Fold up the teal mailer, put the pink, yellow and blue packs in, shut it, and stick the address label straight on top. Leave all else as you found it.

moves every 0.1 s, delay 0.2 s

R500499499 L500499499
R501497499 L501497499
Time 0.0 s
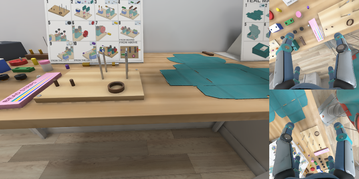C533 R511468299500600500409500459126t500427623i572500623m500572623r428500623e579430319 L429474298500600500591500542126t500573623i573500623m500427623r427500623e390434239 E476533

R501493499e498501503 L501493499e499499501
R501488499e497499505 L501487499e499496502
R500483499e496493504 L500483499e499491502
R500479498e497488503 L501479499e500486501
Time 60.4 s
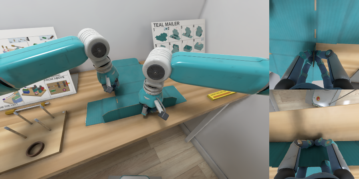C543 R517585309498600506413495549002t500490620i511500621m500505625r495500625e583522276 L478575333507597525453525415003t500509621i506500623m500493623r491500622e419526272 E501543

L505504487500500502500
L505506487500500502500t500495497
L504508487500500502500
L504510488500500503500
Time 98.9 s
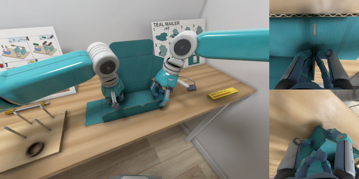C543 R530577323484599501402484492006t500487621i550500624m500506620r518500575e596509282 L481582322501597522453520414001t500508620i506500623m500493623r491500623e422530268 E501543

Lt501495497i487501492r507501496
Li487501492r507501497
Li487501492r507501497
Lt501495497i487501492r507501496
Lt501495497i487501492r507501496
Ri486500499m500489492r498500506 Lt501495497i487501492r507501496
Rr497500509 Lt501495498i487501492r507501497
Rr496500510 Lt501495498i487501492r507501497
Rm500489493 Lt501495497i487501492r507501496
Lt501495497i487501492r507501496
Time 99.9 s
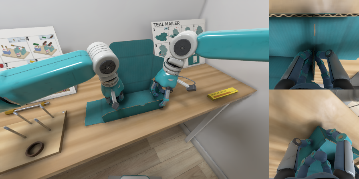C543 R530577323484599501402484492005t500487621i549500623m500505619r518500575e596509282 L481582322501597522453520414001t500508620i506500623m500493623r491500623e422530268 E501543

Lt501495497i486501492r507501496
Li486501492r507501497
Lt501495497i486501492r507501496
Li486501492r507501497
Lt501495497i486501492r507501496
Li486501492r507501497
Lt501495497i486501491r507501496
Li486501492r507501497
R500509498500501499500 Lt501495497i486501491r507501496
R500505498501501497500 Lt501495497i486501492r507501496
R501500498501501495500 Lt501495497i486501492r507501496
R501496498502500494500 Li486501492r507501497
R501494498502500495500r500500504 Li486501492r507501497
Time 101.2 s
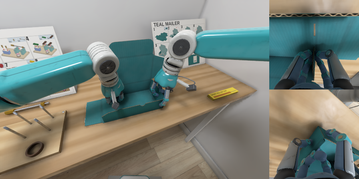C543 R530577322489599502401489493005t500487621i548500624m500506620r517500577e595508282 L481582322501598522453520414001t500508620i506500623m500493623r491500623e422530268 E501543

R500494498r501500504 Li486502492r507501497
Li486502492r507501497
Rr501500502 Li486502492r507501497
Rr500500501 Li486502492r507501497
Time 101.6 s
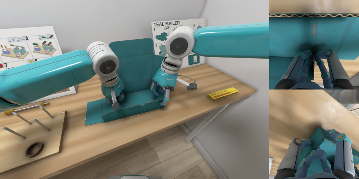C543 R530575322493600504401493492005t500487621i547500624m500505620r518500580e595507283 L481582322501598522452520414001t500508620i506500623m500493623r491500623e422530268 E501543

R500500500t500509495r499500500 Lt501495497i486502491r506501496
R500503500 Lt501495497i486502492r506501496
R499507499 Lt501495497i486502492r506501496
R499509498r499500500 Li486502492r506501497
R499512498r498500501 Li486502492r507501497
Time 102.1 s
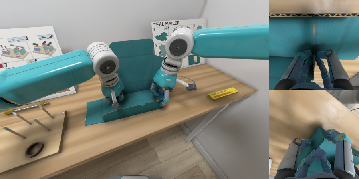C543 R530577322493600504401493492005t500487621i547500623m500505619r518500578e594508283 L481582322501598522453520414001t500508620i506500623m500493623r491500623e422530268 E501543

R500515498r498500503 Li486502492m500510494r507501497
R500515498r498500508 Lt501495497i486502491r507501496
R500515498r497500510 Lt501495497i486502491r507501496
Lt501495497i486502491r507501496
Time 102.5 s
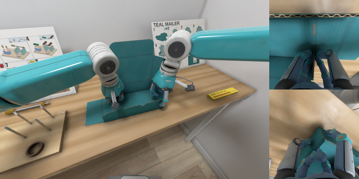C543 R530578323493600504401494492003t500487621i548500623m500503618r518500574e593508283 L481582322501597522453520414001t500508620i506500623m500493623r491500623e422530269 E501543

Lt501495497i486502491r506501496
Lt501494497i485502491m500512493r508502496
Lt501495498i486502492m500510495r506501497
Li486502492r506501497
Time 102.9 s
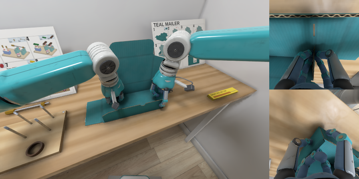C543 R530578323494600504401494492002t500487621i548500623m500502617r518500574e593508284 L481582322501597522453520414001t500508620i506500623m500493623r491500623e422530269 E501543

Lt501495497i486502491m500510494r507501496
R501514497499501501500 Lt501495497i486502491r507501497
Lt501495497i486502491r507501497
Lt501495497i486502491r507501496
Ri488500500m500489492r499500507 Lt501495497i486502491r507501496
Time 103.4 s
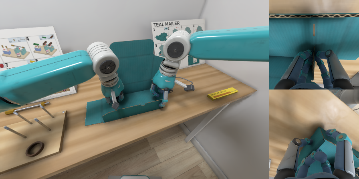C543 R530578323494600504400494492002t500486621i548500623m500501617r518500573e593508284 L481582322501597522453520414001t500508620i506500623m500493623r491500623e422530269 E501543

Rr498500509 Lt501495497i486502491r507501496
Rr497500510 Li486502492r506501497
R501514497r496500511 Lt501495497i486502492r506501497
Lt501495497i486502492m501510495r507501497
Lt501495497i486502491r507501496
Lt501495497i486502491r507501496
Lt501495497i486502491m501510494r507501496
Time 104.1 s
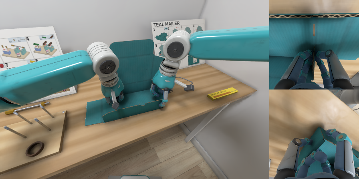C543 R530578323494600504400494492002t500486621i547500623m500501617r518500573e593508284 L481582322501597522453520414001t500508620i506500623m500493623r491500623e422530269 E501543

Lt501495497i486502491m501510494r506501496
Li486502492r506501497
Li486502492m501510495r507501497
Li486502492m501510495r507501497
Li486502492m501510495r507501497
Lt501495497i486502491m501510494r507501496
R501511497 Lt501495497i486502491m501510494r507501496
R501510497 Lt501495497i486502491m501510494r507501496
R501509498 Li486502492m501509495r506501497
Li486502492m501509495r506501497
R500509498 Li486502492m501509495r506501497
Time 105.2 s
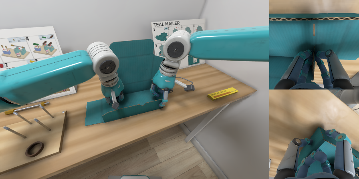C543 R530578323494600504400494492002t500486621i547500623m500501617r518500574e593508283 L481582322501597522453520414001t500508620i506500623m500493623r491500623e422530268 E501543

R500508498 Lt501495497i486502491m501509495r506501497
Lt501495497i486502491m501509495r506501497
R500510498 Lt501495497i486502491m501509495r506501497
R500514497 Li486502492m501509495r506501497
R500516497 Li486502492m501509495r506501497
R500518497 Li486502492m501509495r506501497
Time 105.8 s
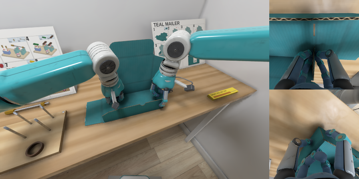C543 R530578323494600504400494492002t500486621i547500623m500501617r518500574e593509284 L481582322501597522453520414001t500508620i506500623m500493623r491500623e422530269 E501543

Lt501495497i486502491m501509495r506501497
R500517497 Lt501495497i486502491m501509495r506501497
R500516497 Lt501495497i486502491m501509495r506501497
R500515497 Lt501495497i486502491m501509495r506501497
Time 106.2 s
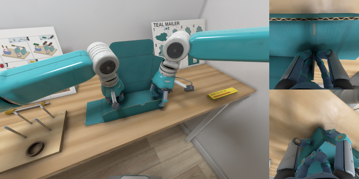C543 R530578323494600504400494492002t500486621i547500623m500501617r518500573e593509284 L481582322501597522453520414001t500508620i506500623m500493623r491500623e422530269 E501543

Lt501495497i486502491m501509495r506501497
Lt501495497i486502491m501509495r507501497
Lt501495497i486502491m501509495r507501497
Lt501495497i486502491m500511493r507501496
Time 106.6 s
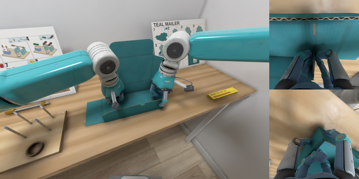C543 R530578323494600504400494492002t500486621i547500623m500501617r518500573e593509284 L481582322501597522453520414001t500508620i506500623m500493623r491500623e422530269 E501543

Lt501495498i486502492m500511494r507501497
Lt501495498i486502492r507501497
Lt501495497i486502491r507501496
Lt501495497i486502491r507501496
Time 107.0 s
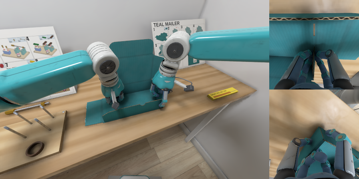C543 R530578323494600504400494492002t500486621i547500623m500501617r518500573e593509284 L481582322501597522453520414001t500508620i506500623m500493623r491500623e422530269 E501543

R501514497 L500501500501500501500t501495497i486502491r507501496
L501501500503500501500t501495497i486502491m500510494r507501496
L501501500503500501500t501495497i485502491m500511494r508501496
L500501500502500501500t501494497i484502490m500514492r509501495
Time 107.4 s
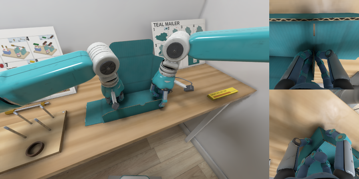C543 R530578323494600504400494492002t500486621i547500623m500501617r518500573e593509283 L481582322500597524453521415001t500508620i506500623m500493623r491500623e422530268 E501543

L500501500t501493496i482502489m500515491r511502494
R501515497 Lt501492495i481502488m500516490r512502493
Lt501493495i481502487r512502493
Lt501493495i481502487r512502493
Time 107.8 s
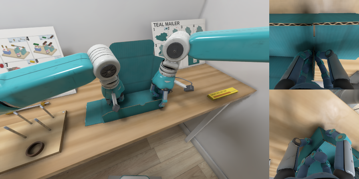C543 R530578323494600504400494492002t500486621i547500623m500501617r518500573e593509284 L481582322499596526452523415001t500508619i506500623m500494623r491500623e422531268 E501543

Lt501493496i481502488r512502494
Lt501493496i482502488m500515490r511502494
R501513497 Lt501493496i481502488r511502494
R501509497 Lt501493496i481502488r511502494
R501505497 Lt501493496i481502488m500515491r511502494
R501503498 Lt501493496i481502488r511502494
R501502498 Lt501493496i481502488r511502494
R501501498r500500504 Lt501493496i481502488r511502494
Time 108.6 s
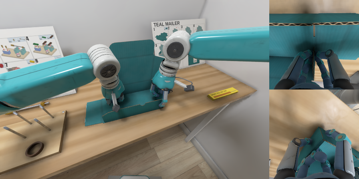C543 R530578322494600504400494492002t500485621i547500623m500501617r518500575e593508283 L481582321499597526452522415001t500508620i506500623m500494623r491500623e422531267 E501543

Rr499500506 Lt501493496i481502488r511502494
Ri489500499r499500507 Lt501492496i481502488r511502494
Rr498500509 Lt501492496i481502487r511502494
Rr496500510 Lt501493495i481502487r511502493
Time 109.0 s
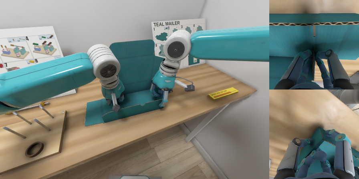C543 R530578322494600504400494492002t500485622i547500624m500501617r518500576e593508283 L481582321499597526452522415001t500508620i506500623m500494623r491500623e422531267 E501543

Rr496500511 Lt501493495i481502487r511502493
Lt501493495i481502487r511502493
Lt501493496i481502487m500516490r511502494
Ri505500500m500508503r498500503 Lt501493496i481502487r511502494
Ri508500500m500506501r497500504 Lt501493496i481502487r511502494
Ri510500499m500506500r497500505 Lt501493496i481502487r511502494
R500502498i504500500m500506500r496500508 Lt501493496i481502487r511502494
Ri498500500m500506500r496500510 Lt501493496i481502487r511502494
